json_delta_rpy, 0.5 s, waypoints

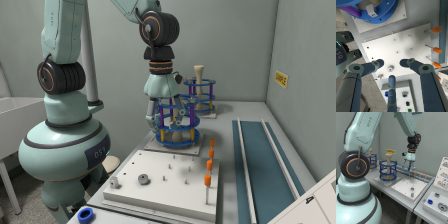R 394 -78 141, -5 4 -100, 69 -72 -6, 42, tips 0 -29 147, 25 14 147, -25 15 147. Base. Camera 560 -535 349, -29 90 -33, 96 29 -6

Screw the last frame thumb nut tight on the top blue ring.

{"arm": {"position": {"x": -31.7, "y": -62.5, "z": -72.9}, "rotation": {"roll": -1.2, "pitch": -2.5, "yaw": 35.1}, "thumb": {"thumb_x": 0.0, "thumb_y": -0.3, "thumb_z": 0.2}, "index": {"index_x": 0.1, "index_y": 0.2, "index_z": 0.0}, "middle": {"middle_x": -0.2, "middle_y": 0.0, "middle_z": 0.0}}, "base": {"forward": -0.1, "left": 0.1, "turn_left": 0.0}}
